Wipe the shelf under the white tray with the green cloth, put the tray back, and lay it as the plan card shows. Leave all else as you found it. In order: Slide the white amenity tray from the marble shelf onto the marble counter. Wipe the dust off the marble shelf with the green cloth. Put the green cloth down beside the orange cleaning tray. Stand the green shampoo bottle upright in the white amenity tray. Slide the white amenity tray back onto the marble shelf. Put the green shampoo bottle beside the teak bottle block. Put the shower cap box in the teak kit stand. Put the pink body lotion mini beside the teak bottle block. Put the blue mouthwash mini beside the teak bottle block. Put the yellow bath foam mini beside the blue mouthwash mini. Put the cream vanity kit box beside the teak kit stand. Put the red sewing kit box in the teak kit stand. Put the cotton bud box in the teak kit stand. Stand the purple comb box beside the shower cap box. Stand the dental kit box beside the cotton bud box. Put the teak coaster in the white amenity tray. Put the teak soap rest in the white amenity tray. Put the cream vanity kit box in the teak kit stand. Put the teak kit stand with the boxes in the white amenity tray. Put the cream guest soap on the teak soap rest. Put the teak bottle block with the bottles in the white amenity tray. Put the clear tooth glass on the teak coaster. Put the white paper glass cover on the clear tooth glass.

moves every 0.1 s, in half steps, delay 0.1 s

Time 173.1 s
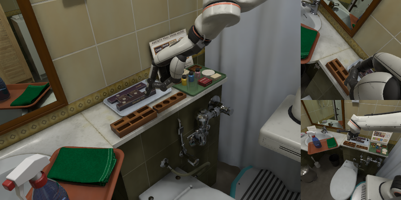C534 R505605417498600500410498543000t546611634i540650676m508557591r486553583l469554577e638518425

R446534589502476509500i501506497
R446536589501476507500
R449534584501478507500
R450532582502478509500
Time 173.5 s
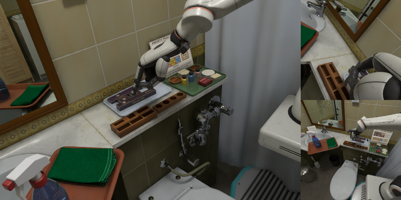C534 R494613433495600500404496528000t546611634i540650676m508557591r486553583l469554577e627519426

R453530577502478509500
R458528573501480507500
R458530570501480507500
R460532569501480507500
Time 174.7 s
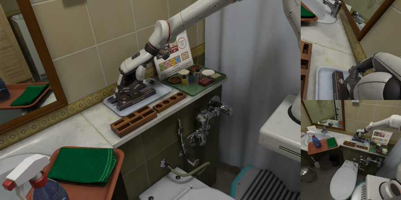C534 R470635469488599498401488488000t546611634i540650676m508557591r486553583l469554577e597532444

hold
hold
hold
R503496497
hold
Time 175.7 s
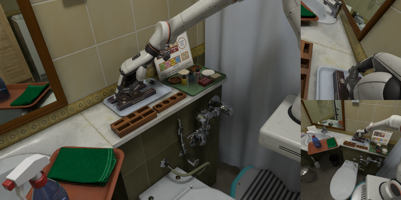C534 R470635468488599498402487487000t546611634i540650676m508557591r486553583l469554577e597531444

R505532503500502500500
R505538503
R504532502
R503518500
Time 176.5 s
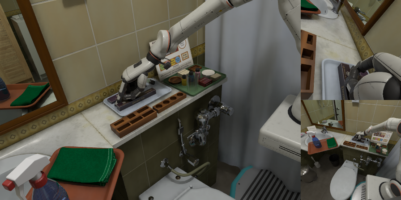C534 R470644468488599498401487488000t546611634i540654675m508557591r486553583l469554577e594534445

R489498491i501505495
R488496489
R484496485i501501499
R478498482i500499500
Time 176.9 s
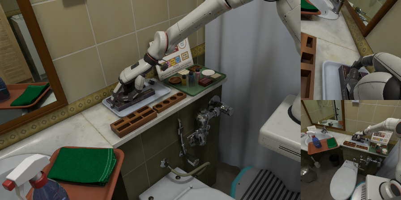C534 R467644465488599498401488488000t546611634i541657671m508557591r486553583l469554577e592535444

R473498476
R466498471i500499501
R463498468i500499501
R459498467
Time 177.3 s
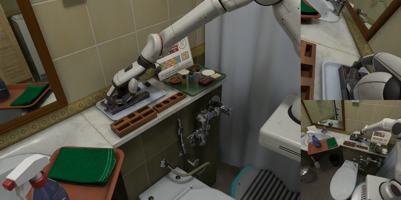C534 R459644459488599498401488488000t546611634i540655672m508557591r486553583l469554577e587537442

R459498467i501500500
R458496465i501501500
R458496465
R457496464i501502500
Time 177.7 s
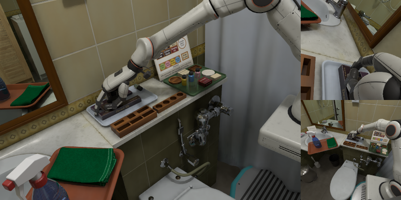C534 R450644452488599498401488488000t546611634i541655672m508557591r486553583l469554577e581542440

R457496464i501502500
R458498465i500503500
R458496465
R457496464i500502499
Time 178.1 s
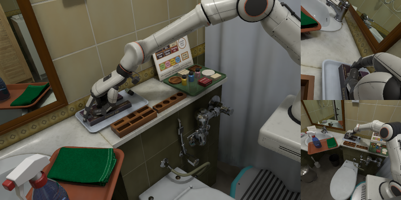C534 R440644444489599498401488488000t546611634i541657673m508557591r486553583l469554577e575547438

R458496465i500500499
R458498465
R458498465
R458498462
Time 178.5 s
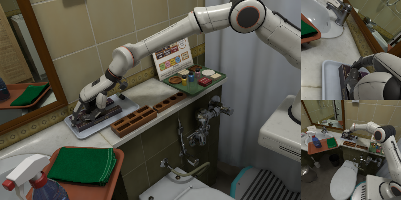C534 R430644436489599498401488488000t546611634i541657672m508557591r486553583l469554577e569555435

R458496465
R459496467
R461498468i501500500
R466498471
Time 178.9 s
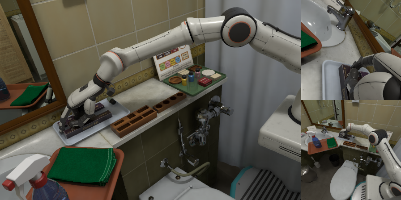C534 R421644429489599498401488488000t546611634i541657672m508557591r486553583l469554577e562564432

R472498474
R476496479i500499501
R481496485
R488496489
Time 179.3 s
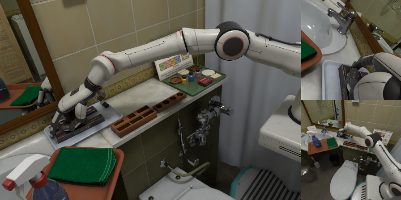C534 R415644424488599498401488488000t546611634i541656673m508557591r486553583l469554577e558573430

R493498493
hold
Ri500501499
hold
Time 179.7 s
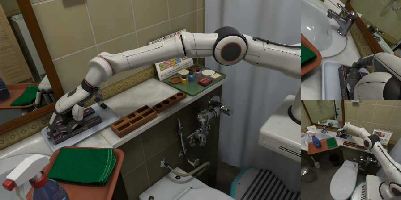C534 R414644423488599498401488488000t546611634i541655673m508557591r486553583l469554577e557575429

hold
hold
Ri501501500
hold
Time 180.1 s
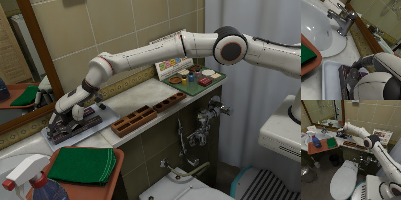C534 R414644423488599498401488488000t546611634i541656672m508557591r486553583l469554577e557575429

hold
hold
Ri500501499
hold
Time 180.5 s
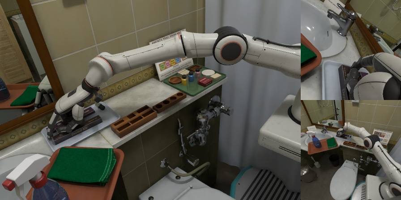C534 R414644423488599498401488488000t546611634i541656672m508557591r486553583l469554577e557575430

hold
hold
hold
Ri500501500
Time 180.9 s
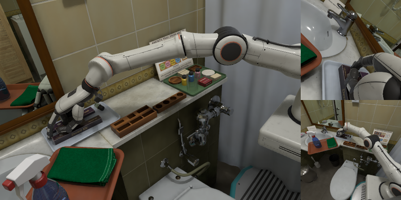C534 R414644423488599498401488488000t546611634i541656672m508557591r486553583l469554577e557575429

hold
hold
hold
hold
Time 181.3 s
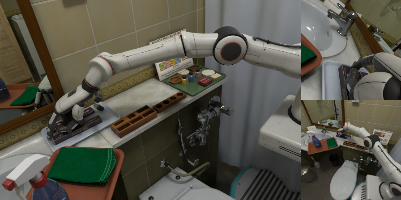C534 R414644423488599498401488488000t546611634i541656672m508557591r486553583l469554577e557575430

hold
hold
hold
hold
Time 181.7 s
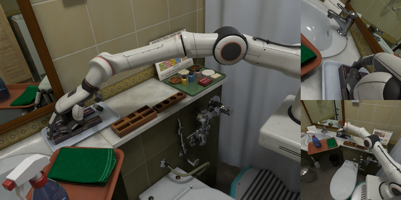C534 R414644423488599498401488488000t546611634i541656672m508557591r486553583l469554577e557575430

R503494500
R506480500i500500501
R511462498i500499500
R518446490500502500500i500499500
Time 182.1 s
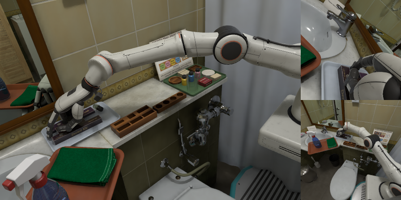C534 R415639423488599498401487489000t546611634i541656673m508557591r486553583l469554577e558572429

R524440476501504499500
R531442453502508496500
R536448433500510494500
R537456418502512493500
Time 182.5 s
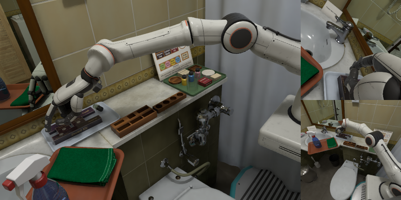C534 R422627411490599499401490495000t546611634i541656672m508557591r486553583l469554577e564561424

R536462414502512493500
R536468411500512492500
R536472411500512492500
R536478411502512493500
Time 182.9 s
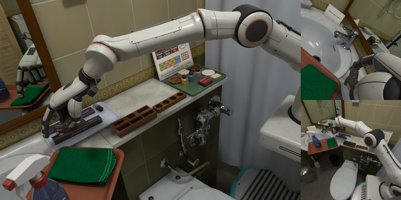C534 R428622395494600499400494503000t546611634i541656672m508557591r486553583l469554577e568556415

R534482413502512493500
R531492421500510494500
R526504436500508494500
R519514459500506494500
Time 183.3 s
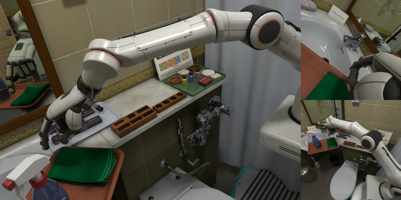C534 R435620378498600500401498511000t546611634i541656672m508557591r486553583l469554577e570556407

R511520477500504497500
R505514490
R503504497
hold
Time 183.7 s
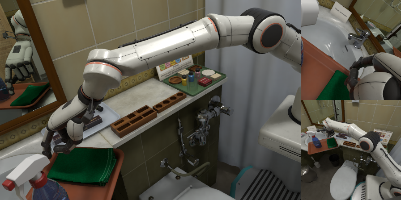C534 R436623375499600501401499513000t546611634i541656672m508557591r486553583l469554577e570557405

hold
hold
hold
R504498502
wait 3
Rt500498503i499500501m500500501
Rt498479522i497498502m500497516r500497506l501499501
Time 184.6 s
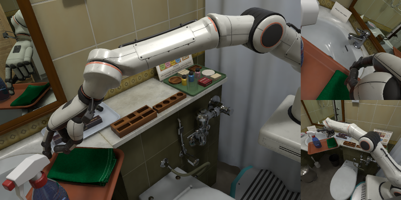C534 R436623375499600500401499513000t546610635i541656672m508557591r486553583l469554577e570556405

Rt491435543i493495503m500514556r499499540l502493519
Rt482399538i491492504m499560579r496538581l500507556
Rt481403516i493494503m499590562r496588577l494555573
Rt484441499m498573526r498586542l494595545
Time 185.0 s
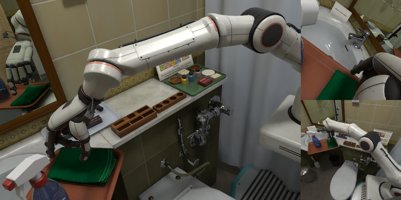C534 R436624375499600500401499513117t528501679i531649677m507628678r482613674l468585652e570556405

Rt491474495i499499500r500550507
Rt496490497m500511499r500520498l494539491
Rr500512498l498512494
Rl499507496
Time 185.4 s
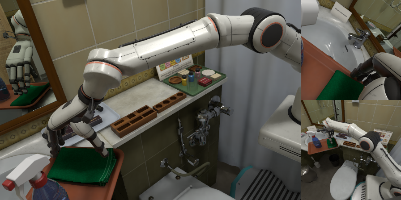C534 R436623375499600500401499513137t521485675i530643679m506648678r482647673l460644648e570556405

hold
Rl500501500
hold
hold
hold
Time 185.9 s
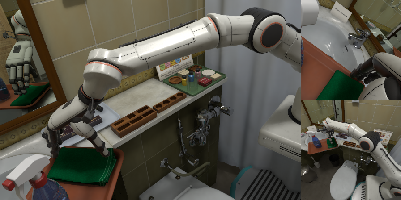C534 R436623375499600500401499513137t521484675i530643679m506649678r483650673l460647646e570556405

Rl500501500
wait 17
R501500501t500510501i500499499m500495500r500496500l500496502
R501504501t500516501i500494499m500489500r500490500l500492504
R504506502t500516501i500494499m500487500r500488500l500490505
R504506502499502499500t500513500i500495498m500487500r500488500l500490504
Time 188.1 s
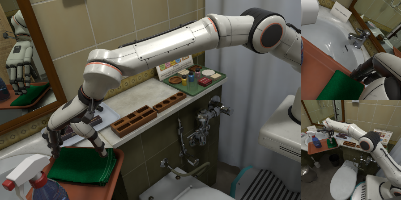C534 R436624375499600501401499513120t522497676i530637680m506641678r483642673l461637651e570556405

R503506500t500514500i500493499m500487500r500488500l500488503
R503508500500500500500t500514500i500489500m500488500r500488500
R503506500t500513500i500488500m500488500r500488500l500493501
R503504500t500504500i500488500m500488500r500488500l500494500
